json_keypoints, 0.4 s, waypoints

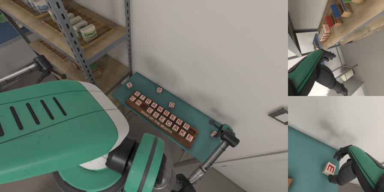R 387 -591 53, 2 0 -100, 87 -48 2, 52, tips 15 13 125, 23 80 125, 6 81 126, -10 40 66, -21 39 59. L 266 546 220, -43 57 -70, -90 -35 27, 96, tips 15 12 123, 21 -106 124, 4 -106 125, -13 -107 122, -28 -104 102. Base. Camera -17 -186 879, 50 14 -85, 35 -94 5
{"right": {"points": [384.4, -590.9, 173.0, 355.2, -573.6, 52.3, 418.5, -608.6, 53.7], "thumb": [15.2, 13.0, 124.7], "index": [23.4, 79.9, 125.3], "middle": [5.9, 80.8, 125.7], "ring": [-9.6, 40.0, 65.8], "little": [-21.3, 39.3, 59.4]}, "left": {"points": [317.6, 476.9, 303.3, 213.7, 525.7, 235.6, 317.8, 566.1, 204.2], "thumb": [15.1, 12.0, 123.1], "index": [21.1, -105.7, 124.2], "middle": [4.0, -106.2, 125.3], "ring": [-12.5, -106.9, 121.5], "little": [-28.1, -104.4, 102.2]}, "base": [0.0, 0.0, 0.000]}

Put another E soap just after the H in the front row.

{"right": {"points": [384.0, -590.5, 162.9, 354.7, -573.5, 42.2, 418.3, -608.7, 43.7], "thumb": [15.3, 14.5, 124.8], "index": [23.4, 78.5, 125.3], "middle": [5.9, 79.3, 125.7], "ring": [-9.7, 40.0, 66.3], "little": [-21.3, 39.5, 59.5]}, "left": {"points": [317.5, 477.0, 303.3, 213.6, 525.7, 235.6, 317.8, 566.1, 204.2]}, "base": [0.1, 0.0, 0.000]}
